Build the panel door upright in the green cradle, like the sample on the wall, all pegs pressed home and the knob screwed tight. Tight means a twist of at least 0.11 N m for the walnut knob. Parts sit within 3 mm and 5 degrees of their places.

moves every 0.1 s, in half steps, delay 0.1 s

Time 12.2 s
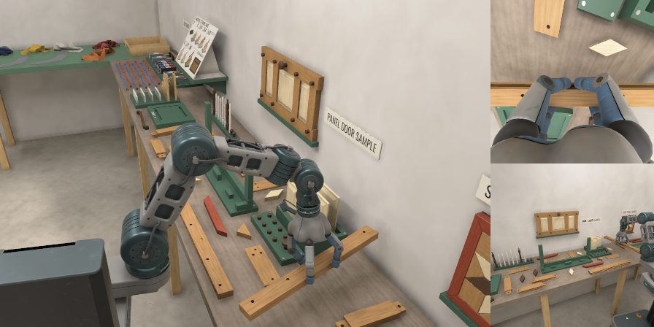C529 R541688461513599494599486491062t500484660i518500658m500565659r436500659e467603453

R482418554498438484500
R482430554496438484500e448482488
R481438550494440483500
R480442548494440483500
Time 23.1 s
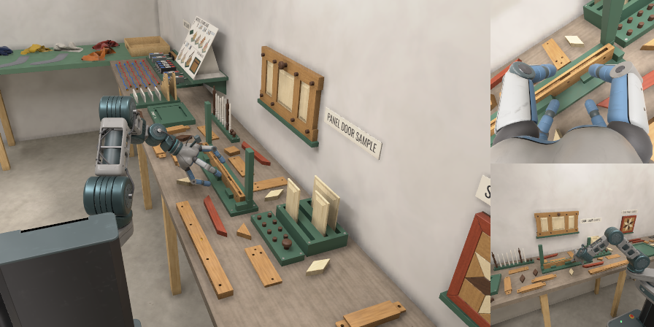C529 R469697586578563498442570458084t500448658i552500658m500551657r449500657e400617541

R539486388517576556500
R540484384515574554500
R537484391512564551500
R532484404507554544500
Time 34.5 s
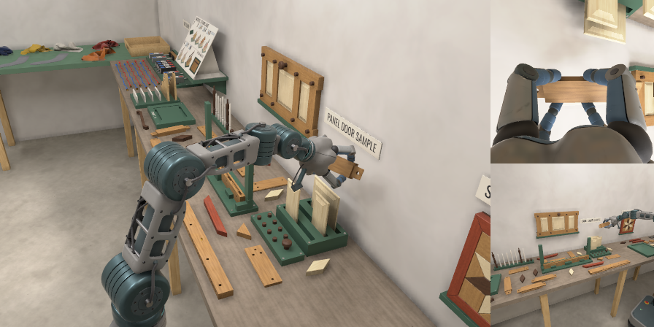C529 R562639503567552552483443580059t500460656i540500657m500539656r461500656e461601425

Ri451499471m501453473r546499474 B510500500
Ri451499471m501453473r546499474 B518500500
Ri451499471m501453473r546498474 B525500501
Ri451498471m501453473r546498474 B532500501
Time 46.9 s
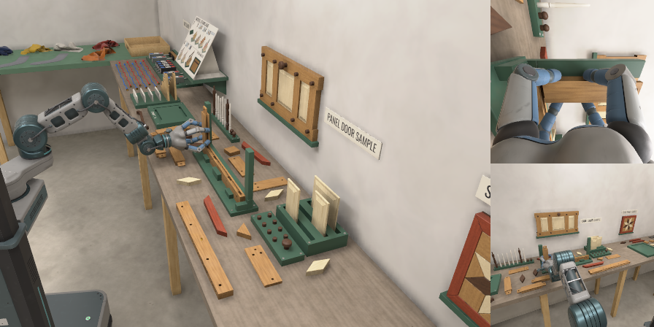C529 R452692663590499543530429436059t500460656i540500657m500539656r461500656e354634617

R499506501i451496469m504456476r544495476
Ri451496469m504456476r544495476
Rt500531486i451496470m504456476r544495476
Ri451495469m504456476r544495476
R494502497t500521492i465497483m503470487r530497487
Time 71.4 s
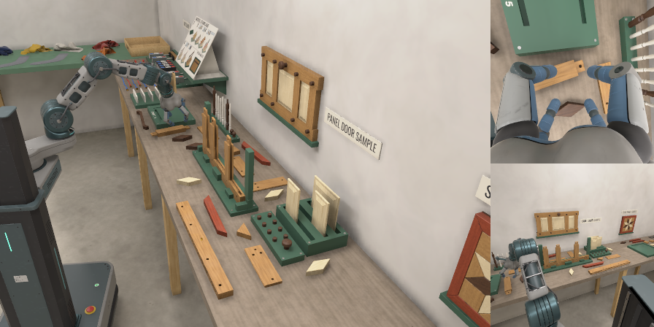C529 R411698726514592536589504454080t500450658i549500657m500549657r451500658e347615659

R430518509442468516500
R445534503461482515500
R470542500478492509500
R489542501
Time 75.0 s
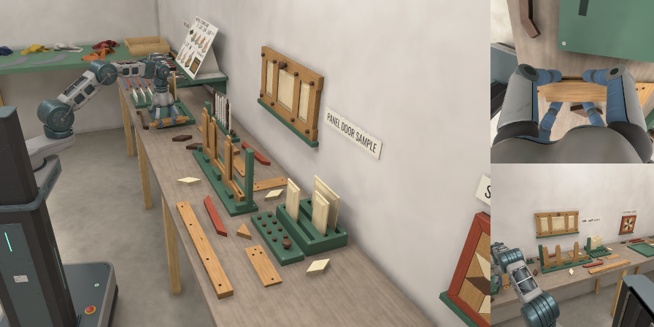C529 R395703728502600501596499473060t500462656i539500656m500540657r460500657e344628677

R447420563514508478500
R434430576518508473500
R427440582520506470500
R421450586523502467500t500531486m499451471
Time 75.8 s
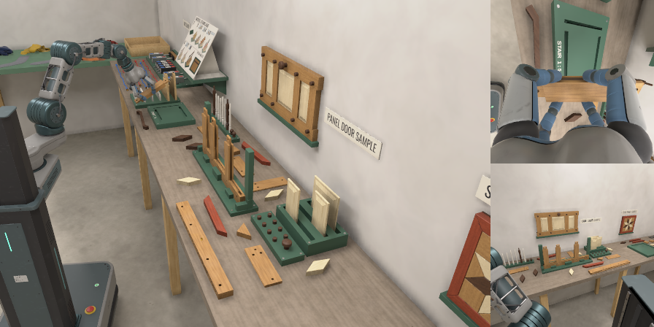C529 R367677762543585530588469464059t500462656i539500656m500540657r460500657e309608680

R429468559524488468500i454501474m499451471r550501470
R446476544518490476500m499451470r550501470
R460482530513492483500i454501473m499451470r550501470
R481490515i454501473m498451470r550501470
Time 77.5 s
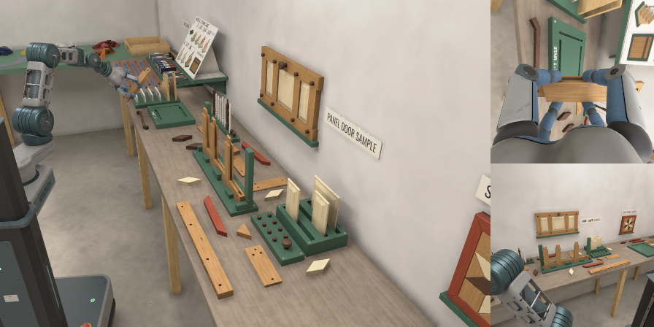C529 R355670748557566549582456464059t500462656i539500656m500540657r460500657e296605653

Ri454501474m498451470r550501470 B435500499
Ri454501474m497451470r550501470 B434500499
Ri454501474m497451470r550501470 B434500500
Ri454501474m497451470r550501470 B437500500
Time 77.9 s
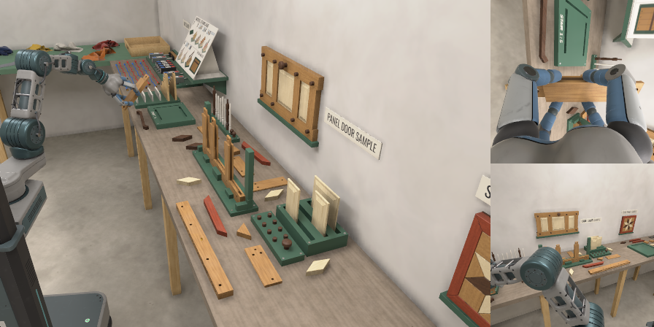C529 R359670719557566549582456464060t500462656i539500656m500540657r460500657e300605624

Ri454501474m497451470r550501470 B441500499
Ri454502474m497451470r550501470 B447500499
Ri454502474m497451470r550501470 B453500499
Ri454502474m497451470r550501470 B460500500
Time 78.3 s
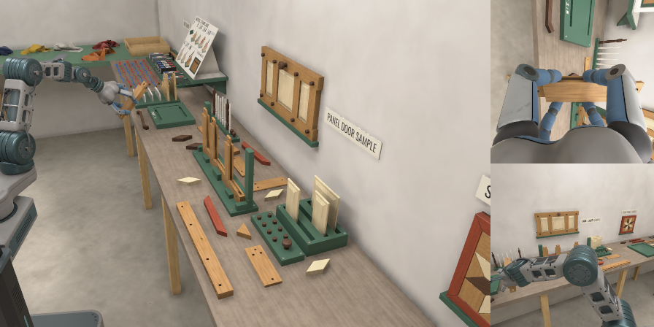C529 R363670692557566549582456463060t500462656i539500656m500540657r460500657e303605597

Ri455502474m497451470r550502470 B468500500
Ri455502474m497451470r550502470 B478500500
Ri455502474m497451470r550502470 B488500500
Ri455502474m497451470r550502470 B496500499
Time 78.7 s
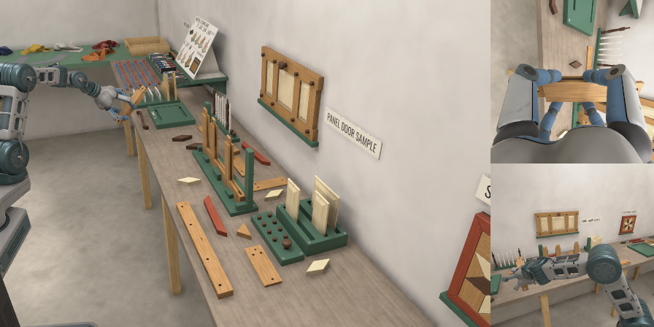C529 R365669677557566549582456463059t500462656i539500656m500540657r460500657e305605582

Ri455502474m497451469r550502469 B499500493
Ri455502474m497451469r550502469 B499500484
Ri455502474m497451469r550502469 B497500474
R504498498i455502475m497451470r550502470 B496500465
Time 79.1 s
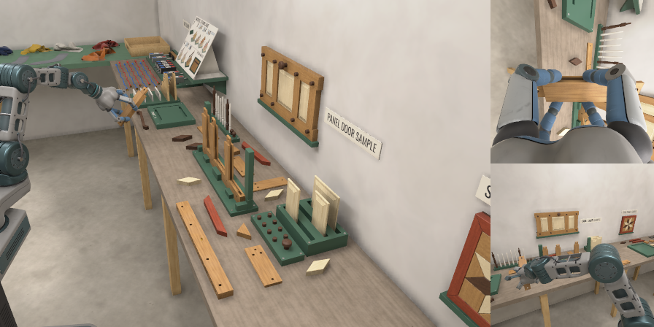C529 R368670674558566547581456462059t500462656i539500656m500540657r460500657e307605581

Ri455502475m497451470r550502470 B495500457
Ri455502475m497451470r550502470 B494500450
R503500499i455502475m497451470r550502470 B493500444
Ri455502475m497451470r550502470 B492500437
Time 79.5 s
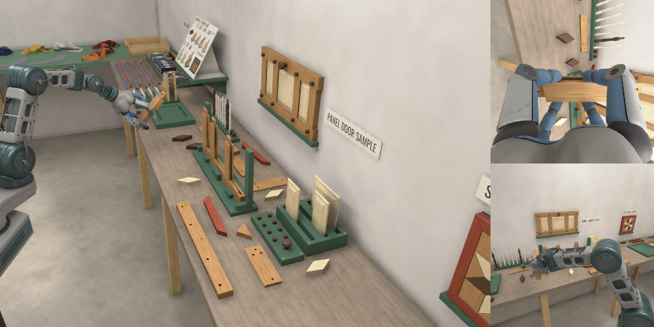C529 R392670661564566539575456452059t500462656i539500656m500540657r460500657e318605576

Rt500530488i455502475m497451470r550502470 B491501432
R501498498i455502475m497451470r550502470 B491501427
Ri455502475m497451470r550502470 B491501425
Ri455502475m497451470r550502470 B491501423
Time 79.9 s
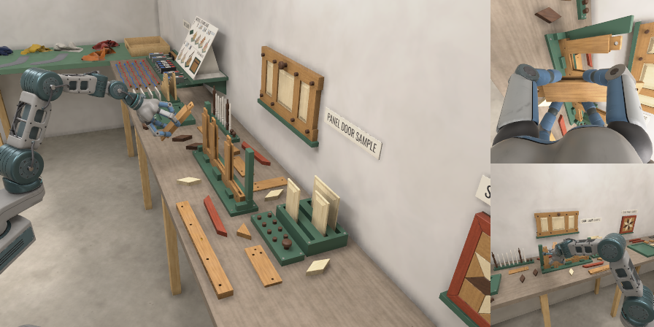C529 R425670632571566525564456437059t500461656i539500656m500540657r460500657e336605565

Ri455502475m497451470r550502470 B490501421
Ri455502475m497451470r550502470 B490501421
Ri455502475m497451470r550502470 B490501422
Ri455502475m497451470r550502470 B491501424
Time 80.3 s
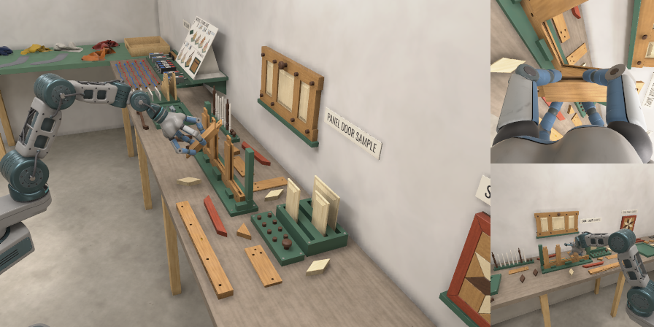C529 R456670591575566507547456423059t500461656i539500656m500540657r460500657e352605547

Ri455502475m497451470r550502470 B491501428
Ri455502475m497451469r550502470 B491501433
Ri455502475m497451469r550502470 B492501438
Rt500529488i455502475m496451469r550502469 B493501443
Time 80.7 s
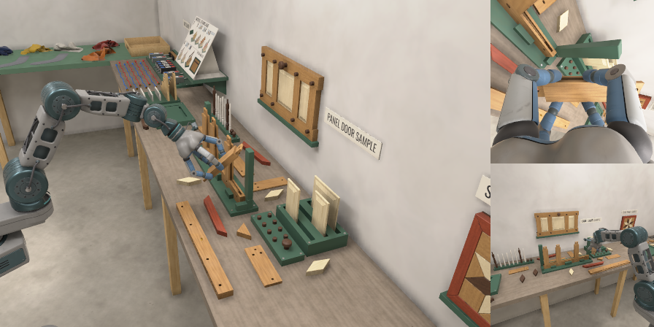C529 R474670547574566490528456415059t500461656i539500656m500540657r460500657e363605528

Ri455502475m496451469r550502469 B494501450
R498500501i455502475m496451469r550502469 B495500458
Ri455502475m496451469r550502469 B496500466
R499498504i455502475m496451469r550502469 B497500474
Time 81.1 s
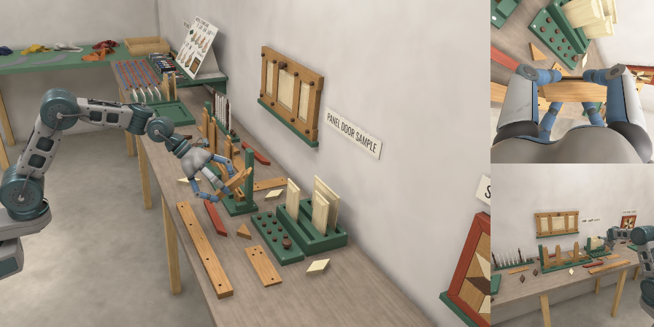C529 R481670514572566478514456411060t500461656i539500656m500540657r460500657e369605513

Ri455502475m496451469r550502469 B498500483
R498500505i456502475m496451469r550502469 B499500492
Ri456502475m496451469r550502469
Ri456502475m496451469r550502469
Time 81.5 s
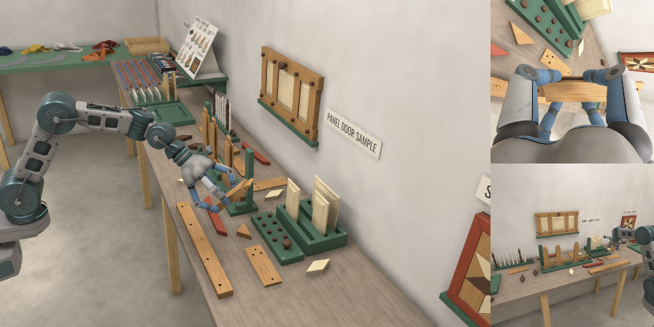C529 R482670503570566474509456411060t500461656i539500656m500540657r460500657e370605508

Ri456502475m496451469r550502469
Ri456502475m496451469r550502469
Ri456502475m496451469r550502469
R500498500i456502475m496451469r550502469
Ri456502475m496451468r550502469
Ri456502475m496451468r550502469
Ri456502476m496451469r550502470
Ri456502476m496451469r550502470
Ri456502476m496451469r550502470 E504500
Ri456502476m496451469r550502470 E521500
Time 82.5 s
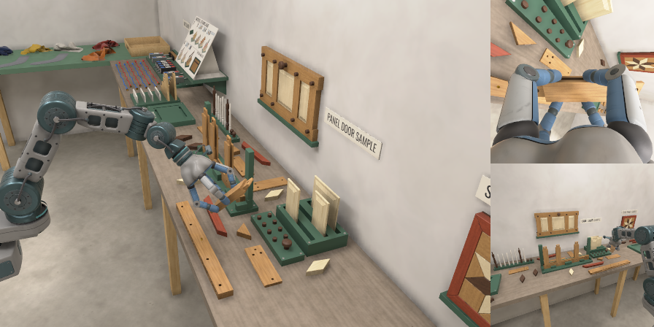C529 R482670503571566474509456411059t500461656i539500656m500540657r460500657e370605508

Ri456502476m496451469r550502470 E551499
Ri456502476m496451469r550502470 E585498
Ri456502476m496451469r550502470 E612497
Ri456502476m496451469r550502469 E628496
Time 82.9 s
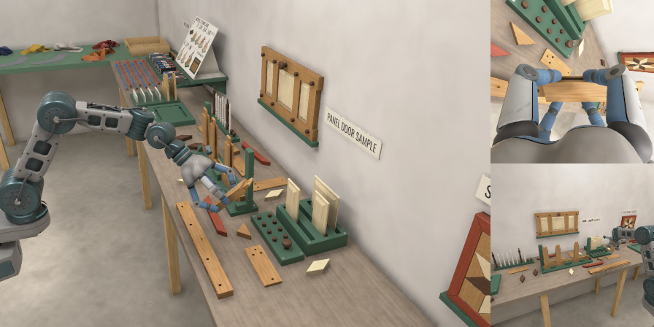C529 R482670503571566474509456411059t500461656i539500656m500540657r460500657e370605508

Ri456502476m496451469r550502469 E630496
Rt500529489i456502476m496451469r550502469 E618497
Ri456502476m496451469r550502469 E592498
Ri456502476m496451469r550502469 E556498
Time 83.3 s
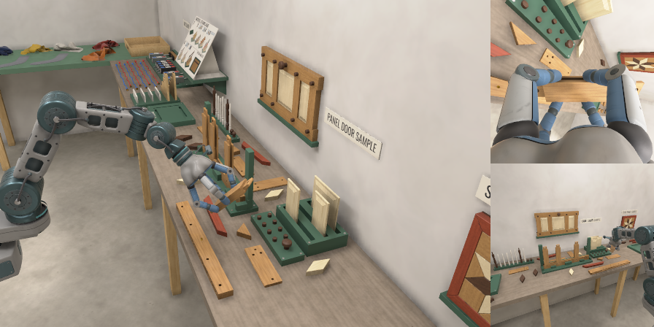C529 R482670503571566474509456411059t500461656i539500656m500540657r460500657e370605508

Ri456502476m496451469r550502469
Ri456502476m496451469r550502469
Ri456502476m496451469r550502469
Ri456502476m496451469r550502469
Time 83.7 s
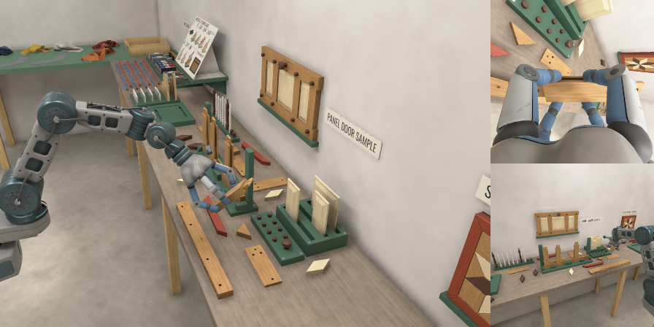C529 R482670503571566474509456411060t500461656i539500656m500540657r460500657e370605508

Ri456502476m496451469r550502469
Ri456502476m496451469r550502469
R499500502i456502476m496451469r550502469
R504502514498496496500i456502476m496451469r550502469
R508506530493490491500i456502476m495451469r550502469
R511510553490484485500i457502476m495451468r550502469
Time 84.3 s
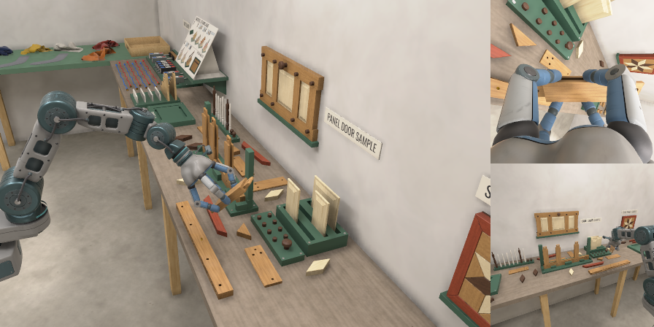C529 R482670505572564475510454412060t500461656i539500656m500540657r460500657e370605509

R512514570487478478500i457502476m495451468r550502469
R514516587486472473500i457502476m495451468r550502469
R514518599485466470500i457502477m495451469r550502469
R510518606485462466500t499528489i457502477m495451469r550502469
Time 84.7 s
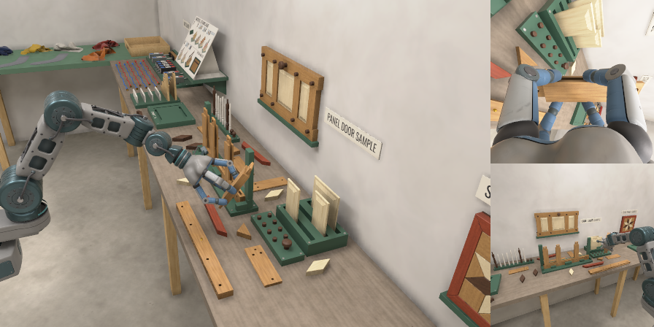C529 R486673522586549484517444419059t500461656i539500656m500540657r460500657e370607515

R503516609487460462500i457502477m495451469r550502469
R495516611493460461500i457502476m495451468r550502468
R491514609497458461500i457502476m495451468r550502468
R489518601502460462500i457502476m495451468r550502469
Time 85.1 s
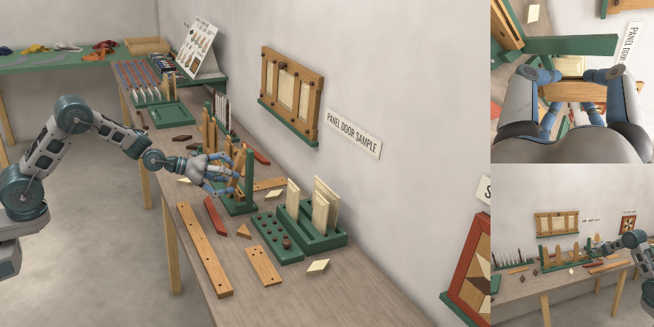C529 R486676546597523508522433430060t500461656i539500656m500540657r460500657e373612523

R492522588504466465500i457502476m495451468r550502469
R506526569505476475500i457502476m495451468r550502469
R522528545504484486500i457502476m495451468r550502469
R530526525502492492500i457502476m495451468r550502469
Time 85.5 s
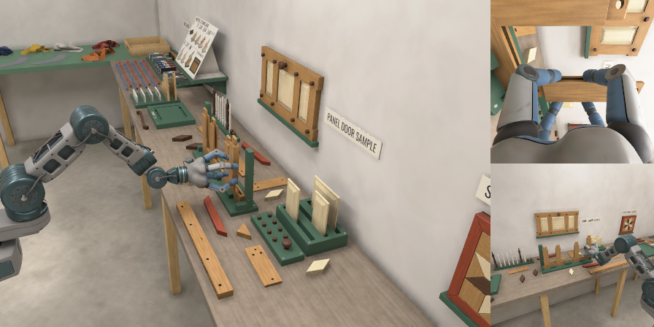C529 R486681564596502529522429433060t500461656i539500656m500539657r460500657e381623529

R530522513i457502476m495451468r550502469
R518512506i457502476m495451468r550502469
R507502500i457502477m495451468r550502469
Ri457502477m495451468r550502469
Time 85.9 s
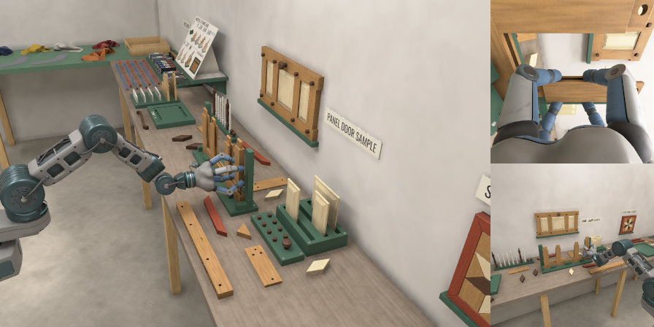C529 R491685567595500531522429433060t500461656i539500656m500539657r460500657e386631529

Ri457502477m495451468r550502469
Rt499528489i457502477m495451468r550502469
R498506499t499528489i457502477m495451468r550502469
R498514499t499528489i457502477m495451468r550502469
R500518500t499528489i457502477m495451468r550502469
